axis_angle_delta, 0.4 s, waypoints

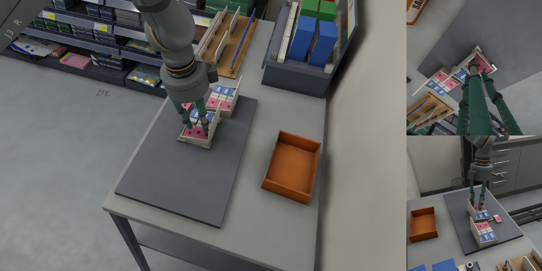R 598 -247 915, 15 -16 -98, -99 -2 -15, 37. Camera 122 -396 1483, 60 17 -78, 31 -95 4

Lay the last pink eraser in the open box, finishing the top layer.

position: 1.9 1.9 0.0; rotation: 0.09 -0.01 -1.00 17.1
